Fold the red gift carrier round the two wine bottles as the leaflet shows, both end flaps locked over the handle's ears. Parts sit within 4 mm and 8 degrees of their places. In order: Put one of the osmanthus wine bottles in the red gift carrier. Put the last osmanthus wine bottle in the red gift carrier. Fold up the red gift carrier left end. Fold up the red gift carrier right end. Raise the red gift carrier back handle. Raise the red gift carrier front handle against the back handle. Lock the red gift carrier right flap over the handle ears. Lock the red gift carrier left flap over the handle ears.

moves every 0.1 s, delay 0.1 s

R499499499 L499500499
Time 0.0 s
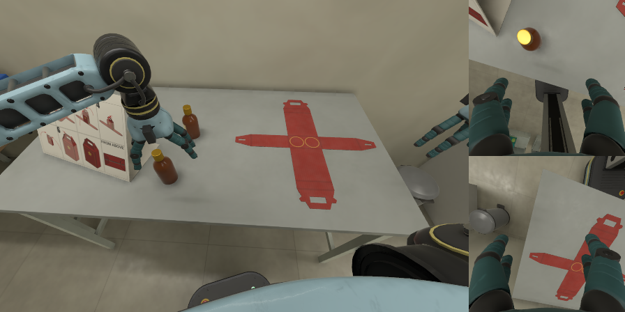C552 R638592327500600500403500475112t519434631i519566631m481566631r481434631e621532252 L458591318500600500597500525111t519566631i519434631m481434631r481566631e398547271

L484498495
L460496489
R499499498 L438494483
L425493479
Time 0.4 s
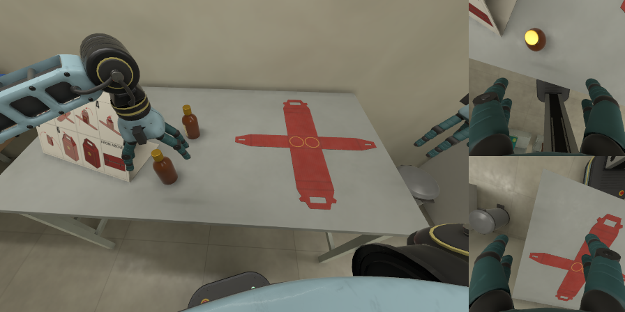C552 R638592327500600499403500475112t519434631i519566631m481566631r481434631e620532252 L451591316500600500597500525111t519566631i519434631m481434631r481566631e395547268

L421493478
L420493478
L435494482
L459496488
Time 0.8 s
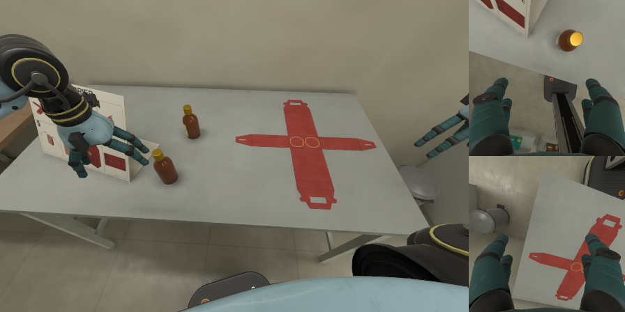C552 R638592327500600500403500475112t519434631i519566631m481566631r481434631e621532252 L427589310501600500597499525111t519566631i519434631m481434631r481566631e382548253

hold
hold
L498500499
hold
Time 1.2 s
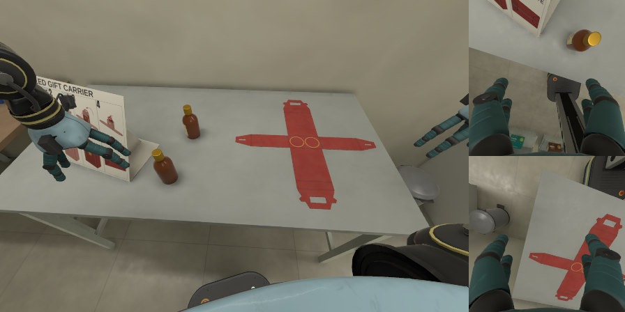C552 R638592327500600500403500475112t519434631i519566631m481566631r481434631e621532252 L420588308500600500597500525111t519566631i519434631m481434631r481566631e379549246

B501500502
B505499512
B512498530
B518497547
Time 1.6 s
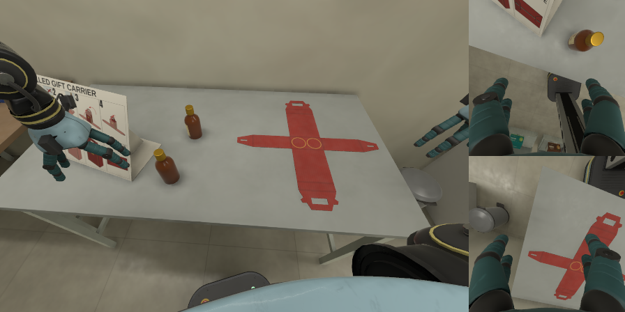C552 R638592327500600500403500475112t519434631i519566631m481566631r481434631e621532251 L420588309500600500597500525111t519566631i519434631m481434631r481566631e379549248

B522497556
B522497555
B517498545
B510499526
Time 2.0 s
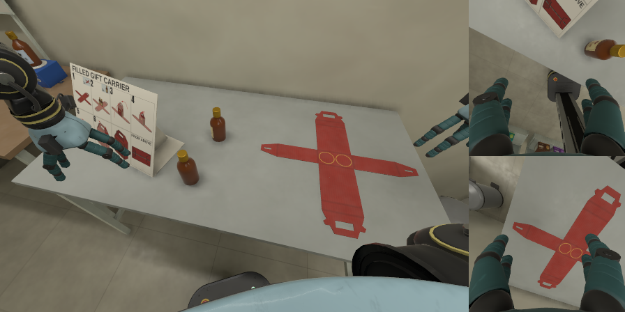C552 R638592327500600499403500475112t519434631i519566631m481566631r481434631e622532248 L420588308500600500597500525111t519566631i519434631m481434631r481566631e379548246

hold
hold
hold
hold
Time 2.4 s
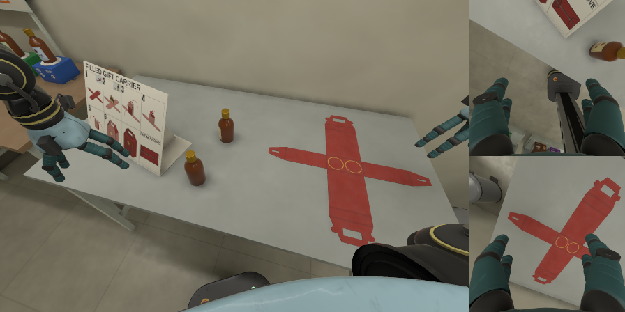C552 R639592326500600500403500475112t519434631i519566631m481566631r481434631e621531252 L420588308500600500597500525111t519566631i519434631m481434631r481566631e379548246

hold
hold
hold
hold
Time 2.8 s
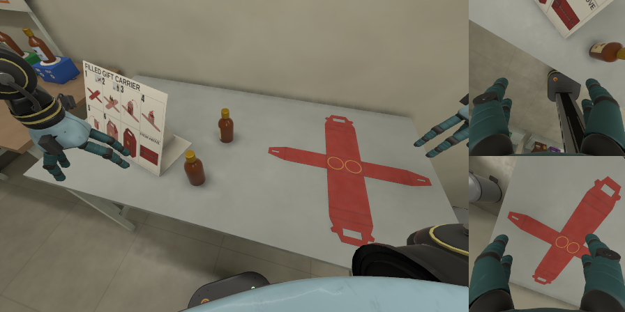C552 R638592327500600499403500475112t519434631i519566631m481566631r481434631e621532252 L420588308500600500597500525111t519566631i519434631m481434631r481566631e379548246

hold
hold
hold
R498501499500499500500
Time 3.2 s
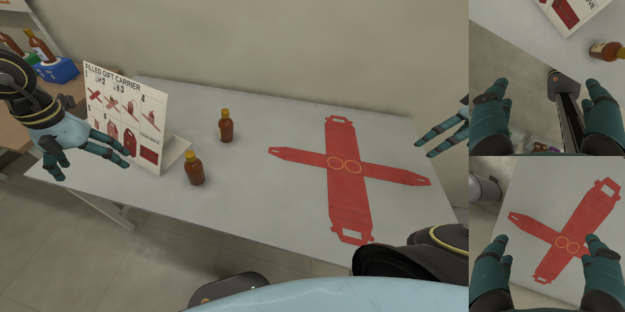C552 R638592327500600500403500475112t519434631i519566631m481566631r481434631e621532252 L420588309500600500597500525111t519566631i519434631m481434631r481566631e379549246

R492507501499496502500
R481520505498491504500e503514509
R463535511497483508500e505526516
R443549518497474511500e506539525
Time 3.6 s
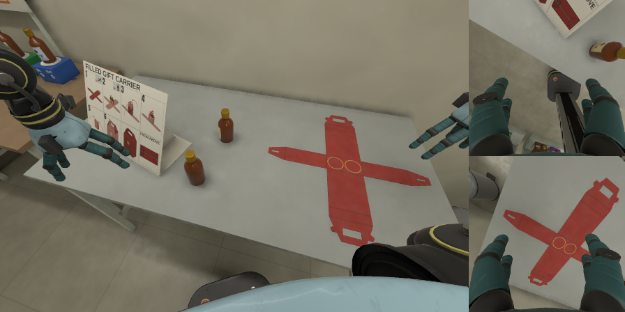C552 R635596328497600498405497470112t519434631i519566631m481566631r481434631e621533253 L420588309500600500597500525111t519566631i519434631m481434631r481566631e379548246

R419558524496464513500e502546536
R395560528497454514500e497551546
R372556529499445515500e488555557
R353545526502437514500e476552566
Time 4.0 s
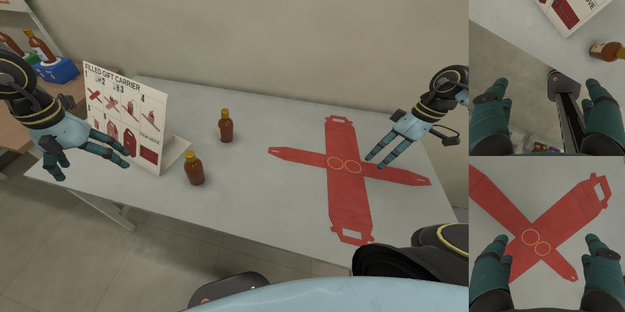C552 R610614335486598490425483436112t519434631i519566631m481566631r481434631e622546263 L420588309500600500597500525111t519566631i519434631m481434631r481566631e379548246

R341530519505431513500e463544572
R336514509509427510500e452532574
R340499498512426507500e442519573
R351490487515427504500e436508567
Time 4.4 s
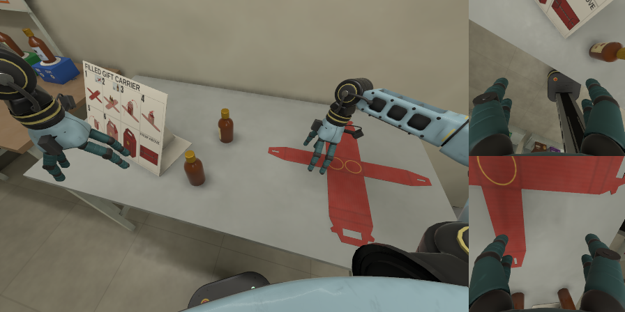C552 R561624341483597482492480402112t519434631i519566631m481566631r481434631e613561284 L420588308500600500597500525111t519566631i519434631m481434631r481566631e379548245

R369484478516431501500e433497559
R389482472516437499500e436489548
R412483470515445497500e442485537
R433485473513455497500e450484527
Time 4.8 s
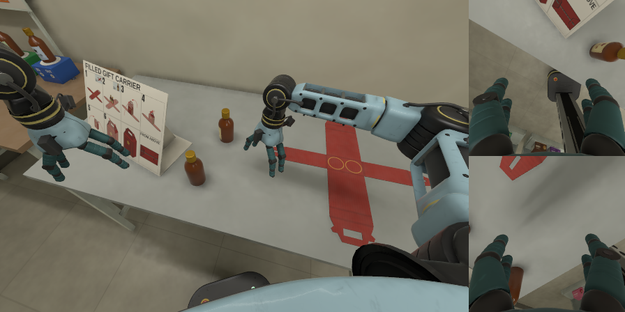C552 R520620336494599489562495421112t519434631i519566631m481566631r481434631e593562304 L420588308500600500597500525111t519566631i519434631m481434631r481566631e379548245

R454489478510467497500e462486518
R473493486507480498500
hold
hold
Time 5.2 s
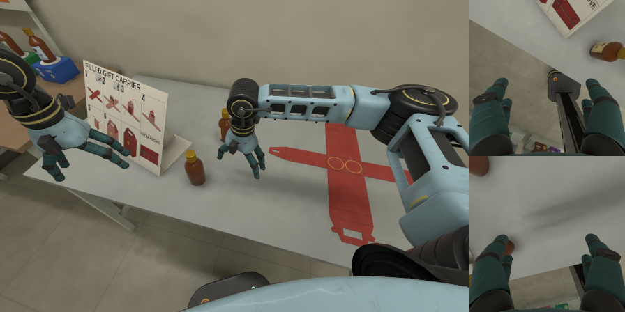C552 R505617330500600499585499448112t519434631i519566631m481566631r481434631e580558312 L420588308500600500597500525111t519566631i519434631m481434631r481566631e379548245

hold
R500499499
hold
Rt500502500i500498500m500498500r500502500
R492484500t500505500i500495500m500495500r500505500
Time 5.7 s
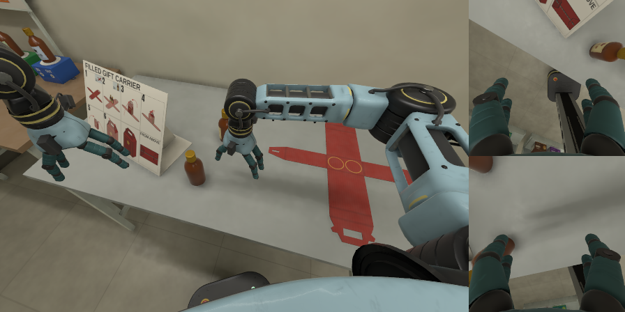C552 R504616330500600500586500449112t519434631i519566631m481566631r481434631e579557312 L420588308500600500597500525111t519566631i519434631m481434631r481566631e379548245

R481464502
R465450503500499500500t500505500i500496500m500496500r500504500
R452449504t500502500i500499500m500499500r500501500
R440458505t500507502i500489503m500489503r500511503
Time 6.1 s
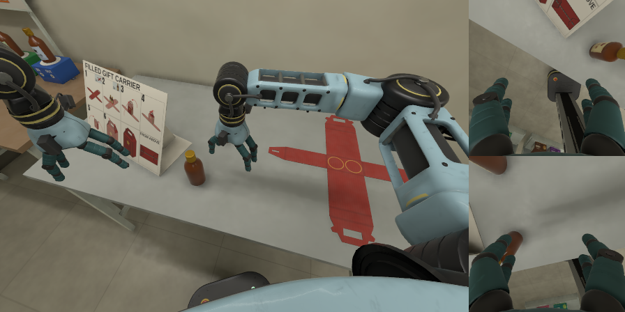C552 R499608330500600500586500449105t519439631i519561631m481561631r481439631e574554313 L420588308500600500597500525111t519566631i519434631m481434631r481566631e379548245

R433469506t500501500i500498500m500498500r500502500
R432490506t500508501i500488502m500488502r500512502
R436513506t500513502i500480502m500480502r500520502
R452523504t500499499i500502499m500502499r500498499
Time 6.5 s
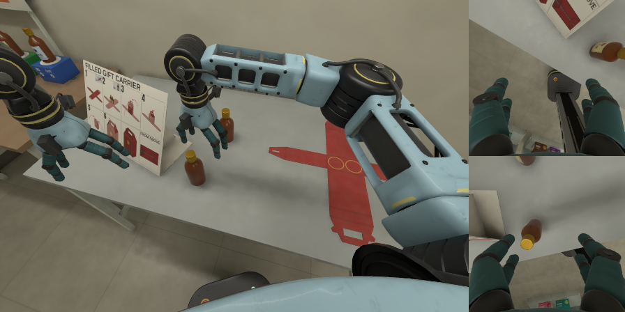C552 R477598333501600499587499450091t519446632i519553633m481553633r481447633e554549316 L420588308500600500597500525111t519566631i519434631m481434631r481566631e380548245

Rt500494499i500508498m500508498r500492498
Rt500491498i500513497m500513497r500487497
R499503500
R501501500501500501500
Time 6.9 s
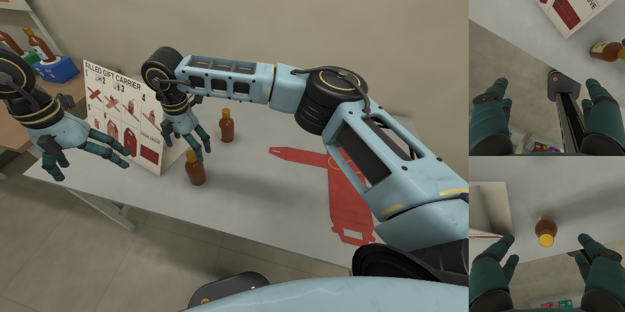C552 R468603334501600499587499450097t519443632i519556632m481556632r481444632e542551314 L421588308500600500597500525111t519566631i519434631m481434631r481566631e380548245

hold
R500506500t500507500i500493500m500493500r500507500
R500526501501499501500t500511500i500489500m500489500r500511500
R500546502t500511500i500489500m500489500r500511500
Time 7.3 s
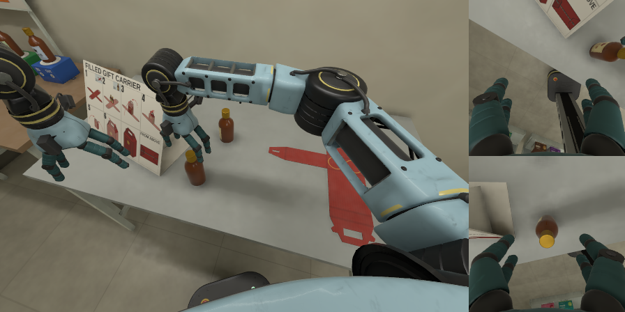C552 R467604334500600500587500450093t519446632i519555631m481555631r481445631e541552314 L420588308500600500597500525111t519566631i519434631m481434631r481566631e380548245

R501558501t500510500i500489500m500489500r500511500
R501558501t500503500i500494500m500494500r500506500
R501551500i500500499m500500499r500500499
R501540499t500504500i500494500m500494500r500506500
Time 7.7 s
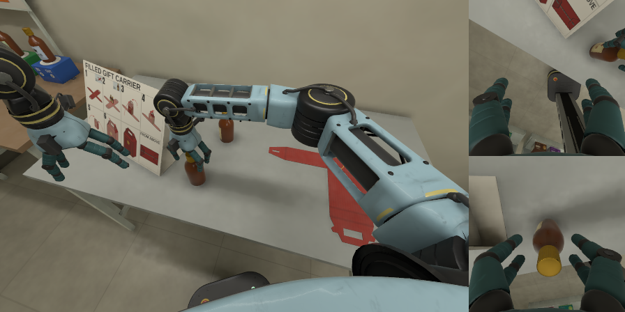C552 R467621335500600500587500451072t519456632i519544631m481544631r481456631e541559314 L420588308500600500597500525111t519566631i519434631m481434631r481566631e379548245

R502525498t500514499i500480499m500480499r500520499
R502512499t500500499i500499500m500499500r500501500
R502504499t500499500i500502500m500502500r500498500
Rt500494500i500509500m500508500
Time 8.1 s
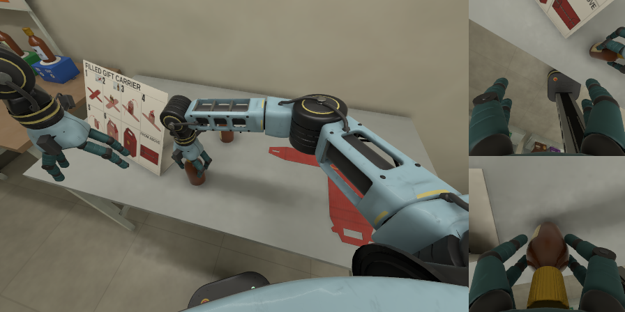C552 R467630335500600501587501451057t519462631i519536631m481536631r481465631e540563313 L420588308500600500597500525111t519566631i519434631m481434631r481566631e379548245

Ri500504500m500504500
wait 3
R502498499
hold
hold
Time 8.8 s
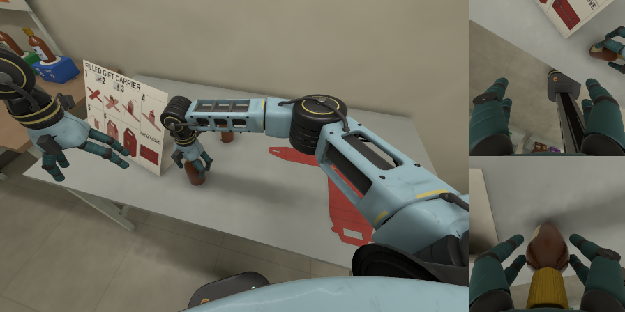C552 R467630335499600501587501451067t519458631i519542631m481542631r481458631e540564313 L420588308500600500597500525111t519566631i519434631m481434631r481566631e379548245

hold
Rt500502500i500498500m500498500r500502500
Rt500512500i500489500m500489500r500512500
hold
Rt500512500i500489500m500489500r500512500
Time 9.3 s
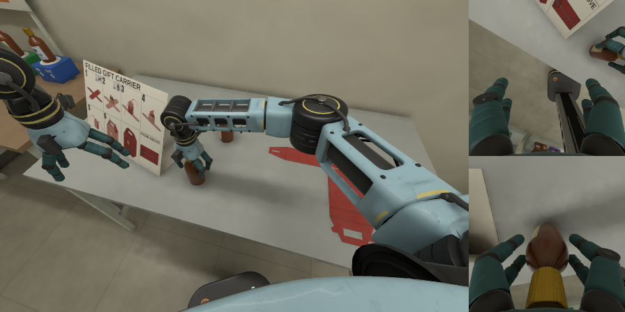C552 R467630335499600501587501451063t519461631i519540631m481540631r481461631e540563313 L420588308500600500597500525111t519566631i519434631m481434631r481566631e379548245

Rt500501499i500498499m500498499r500502499
Rt500507498i500488497m500486497r500513497
Rt500516495i500474492m500472492r500527492
Rt500523493i500465487m500463487r500536486
Rt500521494i500467488
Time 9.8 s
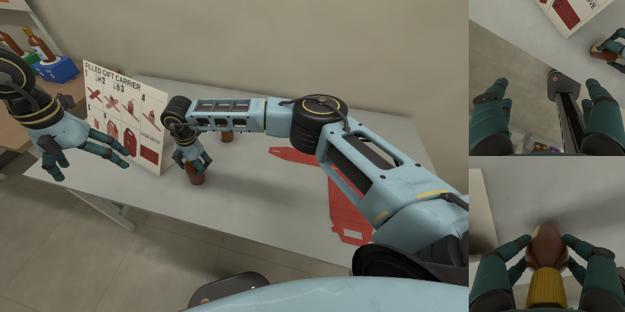C552 R467630335499600501587501451043t519471630i519530631m481532631r481468631e540564313 L420588308500600500597500525111t519566631i519434631m481434631r481566631e379548245

Rr500535487
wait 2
R505478500500498500500
R511458502500494500500
R522450506500482500500
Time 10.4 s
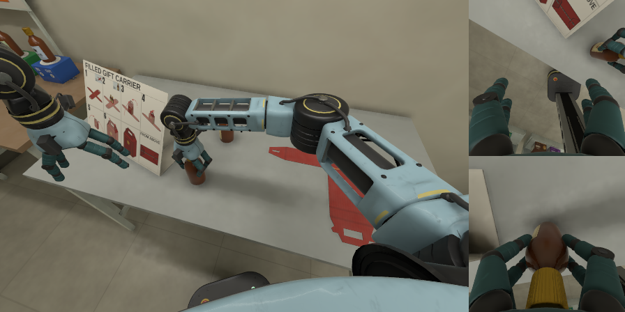C552 R468627335500600500587501451042t519471630i519530630m481532631r481469631e541563313 L420588308500600500597500525111t519566631i519434631m481434631r481566631e380548245

R532455509500470500500
R540465512500460500500
R545471514500455500500
R547474515500454500500
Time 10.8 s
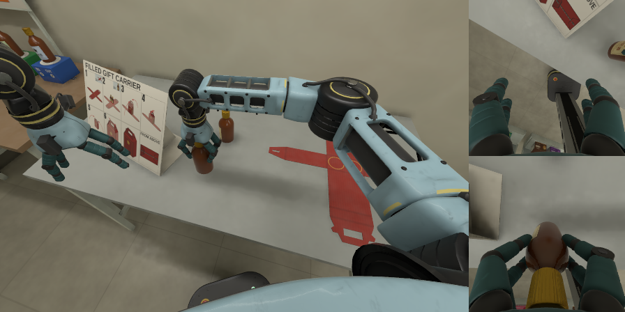C552 R477614338499600501598501481042t519471630i519530630m481532631r481469631e549556315 L420588308500600500597500525111t519566631i519434631m481434631r481566631e379548245

R547475515500453500500
R547476515500453500500
R547476515500453499500
R547476515500453499500
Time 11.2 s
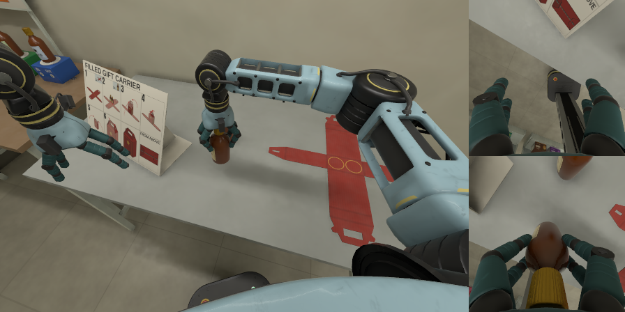C552 R491607343498600500595501532042t519471630i519530630m481532631r481469631e562553315 L420588308500600500597500525111t519566631i519434631m481434631r481566631e379548245

R547477515500454499500
R547476515500454499500
R547476515500454500500
R547476514500453499500
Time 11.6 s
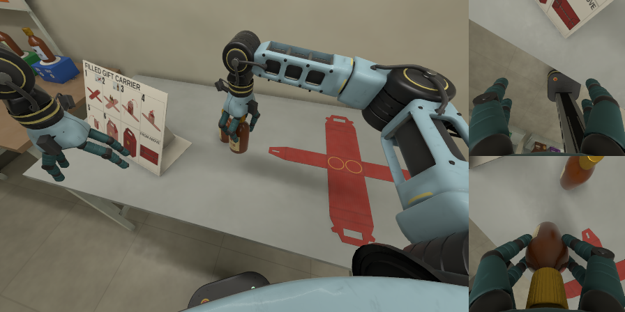C552 R506600348499600500567501574042t519471630i519530630m481532631r481469631e573551313 L420588308500600500597500525111t519566631i519434631m481434631r481566631e379548245

R546477514500453500500
R546476515500453499500
R546477515500454499500
R546477515500454499500
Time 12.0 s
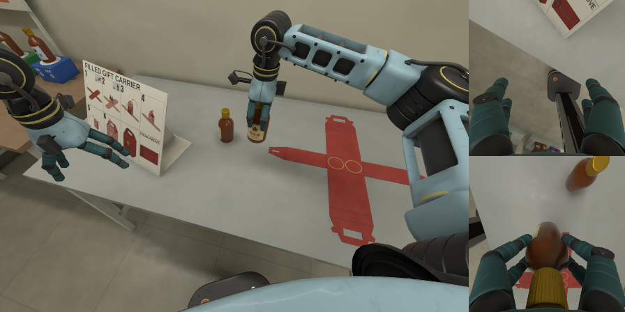C552 R521593353499600499522501598042t519471630i519530630m481532631r481469631e583549310 L420588308500600500597500525111t519566631i519434631m481434631r481566631e379548245

R544478514500456500500e516491492
R532483510500468500500
R518489504500481499500
hold
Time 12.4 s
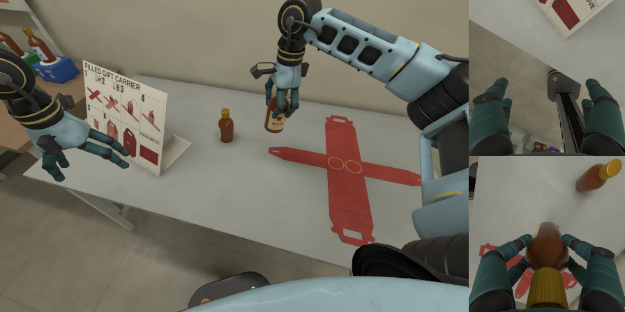C552 R533587357499600499478501598042t519471630i519530630m481532631r481469631e589547307 L420588308500600500597500525111t519566631i519434631m481434631r481566631e379548245

hold
R500498499
hold
hold
B501497497
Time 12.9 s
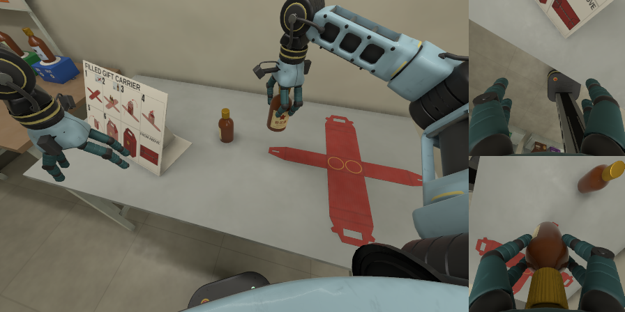C552 R534586358500600499474501597042t519471630i519530630m481532631r481469631e589546307 L420588308500600500597500525111t519566631i519434631m481434631r481566631e379548245

B502490486
B504478472
B506467457
B508457444
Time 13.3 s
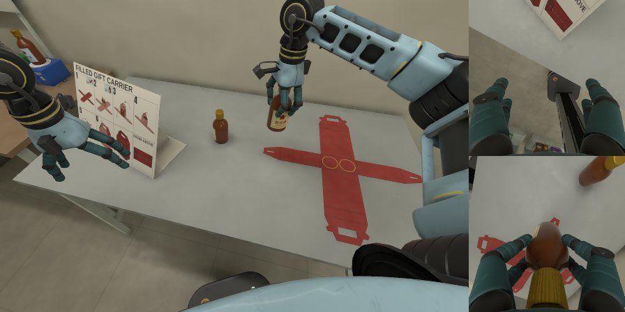C552 R535586358501600499474501597042t519471630i519530630m481532631r481469631e591546308 L421588308501600500597499525111t519566631i519434631m481434631r481566631e381548246

B508449434
R502499499500500501500 B509444428
B509442425
B509442425
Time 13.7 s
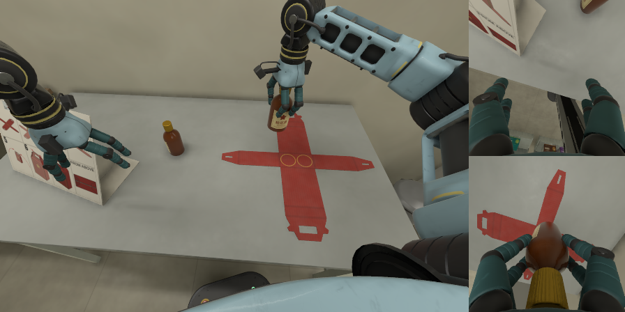C552 R535587357500600499474501597042t519471630i519530630m481532631r481469631e590546306 L421588308500600500597500525111t519566631i519434631m481434631r481566631e379548245

R500497497i501468488m501465487r501535487 B508445429
Ri501468488m501465487r501535487 B507450435
Ri501468488m501465487r501535487 B507458445
Ri501468488m501465487r501535487 B506468458
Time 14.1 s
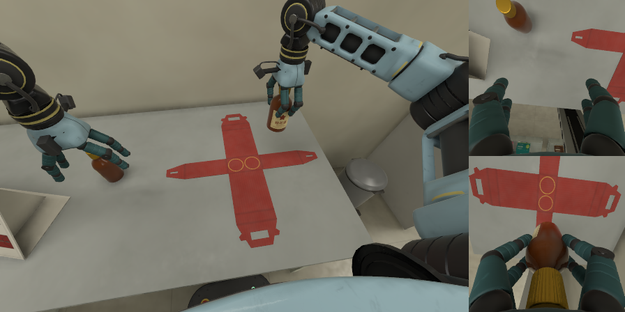C552 R534587357500600499474501597042t519472630i519530630m481532631r481469631e589546306 L420588308500600500597500525111t519566631i519434631m481434631r481566631e378548244

Ri501468488m501465487r501535487 B504479473
Ri501468488m501465487r501535487 B501491487
Ri501468488m501465487r501535487
Rt499519495i502468488m501465487r501535487
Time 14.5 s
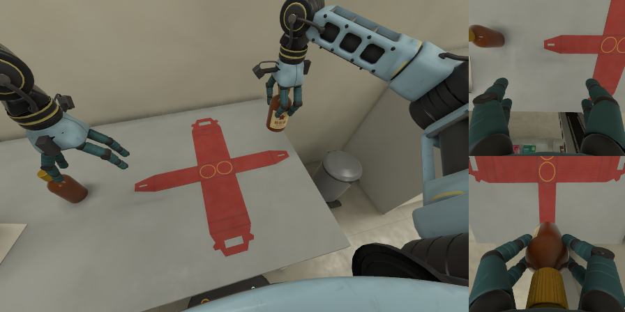C552 R533587357500600499474501597042t519472630i519530630m481532631r481469631e587546306 L419588307500600500597501525111t519566631i519434631m481434631r481566631e377548244

Ri502468488m502465487r502535487
Ri502468488m502465487r502535487
Ri502468488m502465487r502535487
Ri502468488m502465487r502535487
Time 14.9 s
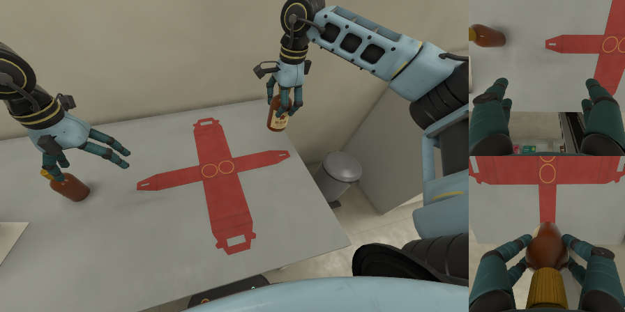C552 R534586358500600499474501597042t519471630i519530630m481532631r481469631e590546307 L420588308500600500597500525111t519566631i519434631m481434631r481566631e380548245

Ri502468488m502465487r502535487
Ri502468488m502465487r502535487
Ri502468488m502465487r502535487
Ri502468488m502465487r502535487
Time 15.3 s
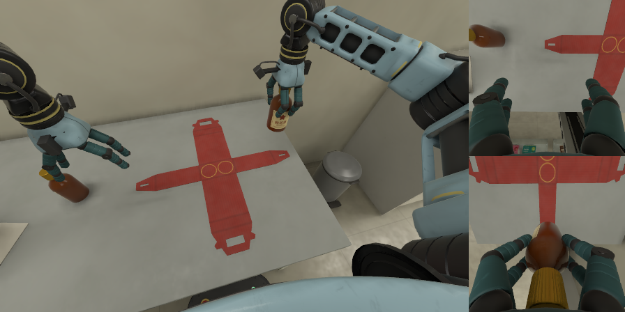C552 R534587358500600499474501597042t519471630i519530630m481532631r481469631e589546307 L420588308500600500597500525111t519566631i519434631m481434631r481566631e379548245

Ri502468488m502465487r502535487
Ri502468488m502465487r502535487
Ri502468488m502465487r502535487
Ri502468488m502465487r502535487 L491502500500499500500t500495500i500505500m500505500r500495500
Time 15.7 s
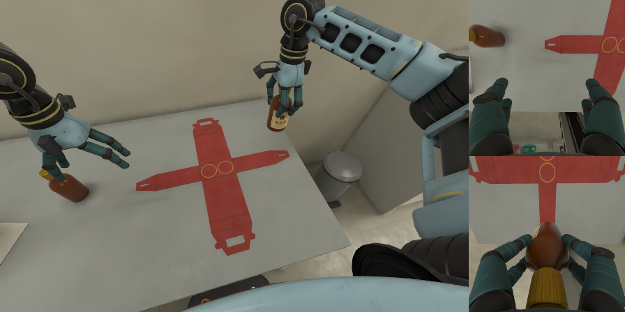C552 R534587358500600499474501597042t519471630i519530630m481532631r481469631e589546307 L420588308500600500597500525111t519566631i519434631m481434631r481566631e379548245

Ri502468488m502465487r502535487 L471508504500498500500
Ri502468488m502465487r502535487 L452514508500496500500t500495500i500505500m500505500r500495500
Ri502468488m502465487r502535487 L439518511500495500500t500496500i500504500m500504500r500495500
Ri502468488m502465487r502535487 L434519511500494500500t500495501i500508502m500508502r500492502
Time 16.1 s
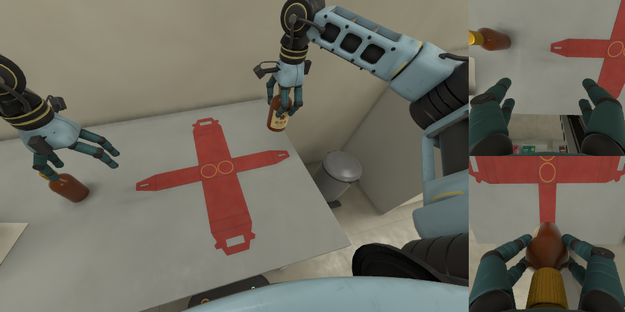C552 R534587358500600499474501597042t519471630i519530630m481532631r481469631e589546307 L411591310500600500596500527105t519561631i519439631m481439631r481561631e378549243

Ri502468488m502465487r502535487 L432519512501494501500t500498500i500502500m500502500r500498500
Ri502468488m502465487r502535487 L432519512501494501500t500494501i500509502m500509502r500491502
Ri502468488m502465487r502535487 L432519512501494501500t500501499i500499499m500499499r500501499
Ri502468488m502465487r502535487 L432519511501494501500t500496501i500506501m500506501r500494501
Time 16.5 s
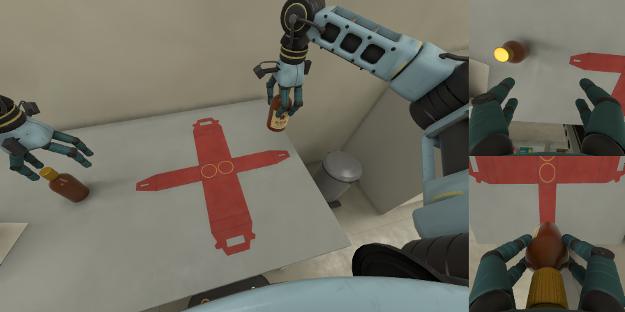C552 R534587358500600499474501597042t519471630i519530630m481532631r481469631e589546307 L390597315501600499594499534094t519556632i519445632m481445632r481555632e377552240

Ri502468488m502465487r502535487 L432519511501495501500t500503499i500496498m500496498r500504498
Ri502468488m502465487r502535487 L442517509501495501500i500497499m500497499
Ri502468488m502465487r502535487 L461511506
Ri502468488m502465487r502535487
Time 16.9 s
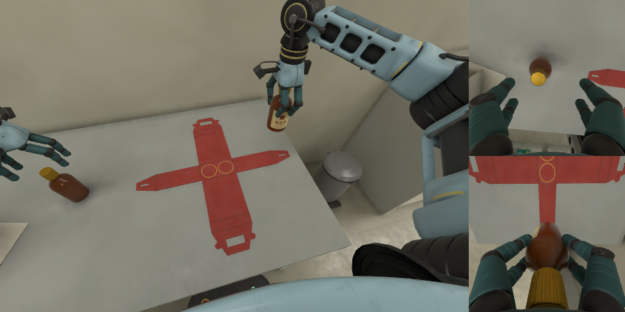C552 R534587358500600499474501597042t519471630i519530630m481532631r481469631e590546307 L372602318501600500592499539096t519557631i519444632m481444632r481556632e378553241

Ri502468488m502465487r502535487 Lr500501500
Ri502468488m502465487r502535487
Ri502468488m502465487r502535487 L501499499500500501500
Ri502468488m502465487r502535487 L500502499t500495500i500504500m500504500r500494500
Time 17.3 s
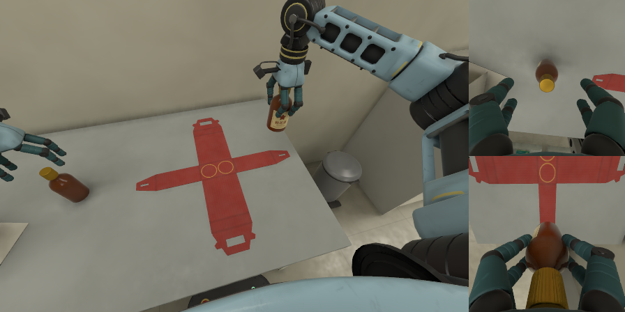C552 R534586357500600499474501597042t519471630i519530630m481532631r481469631e589546307 L367604319501600500592499540099t519558631i519443631m481443631r481558631e378554243

Ri502468488m502465487r502535487 L499519500t500488500i500511500m500511500r500487500
Ri502468488m502465487r502535487 L497540500500500501500t500488500i500511500m500511500
Ri502468488m502465487r502535487 L498556499t500489500i500511500m500511500r500488500
Ri502468488m502465487r502535487 L499560499t500495500i500504500m500504500r500495500e503516505
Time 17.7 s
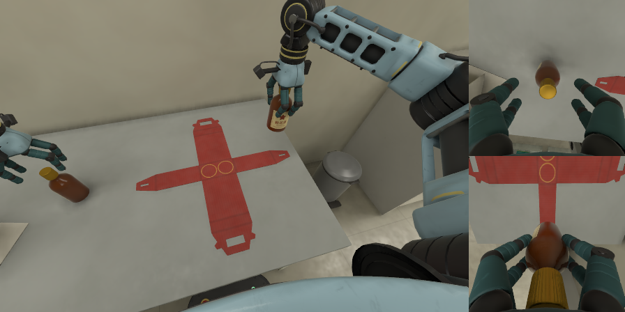C552 R534587358500600499474501597042t519471630i519530630m481532631r481469631e589546307 L366611319500600500592500540079t519547631i519451631m481451631r481548631e378555243

Ri502468488m502465487r502535487 L500554498t500496500i500504500m500504500r500496500
Ri502468488m502465487r502535487 L500544498r500497500
Ri502468488m502465487r502535487 L500529498t500493500i500510500m500510500r500489500
Ri502468488m502465487r502535487 Lt500498500i500502500m500502500r500497500
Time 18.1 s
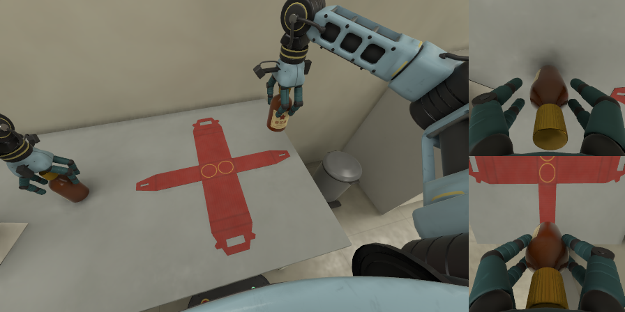C552 R534586357500600499474501597042t519471630i519530630m481532631r481469631e590546306 L366626319500600499592501540071t519543631i519455631m481455631r481543631e379560244

Ri502468488m502465486r502535487 Lt500501500i500501500m500501500r500501500
Ri502468488m502465486r502535487 L501501499t500503500
Ri502468488m502465487r502535487
Ri502468488m502465487r502535487
